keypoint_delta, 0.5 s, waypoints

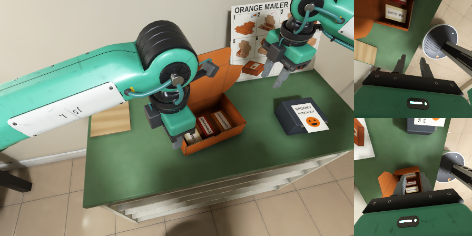R 269 378 393, 1 100 -3, 39 -3 -92, 40. L -13 368 203, 1 100 -2, 44 -3 -90, 40. Base. Camera 612, -1 83 56, 100 1 0

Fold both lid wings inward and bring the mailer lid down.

R437499605 L448509681497499499502499501 B500500500
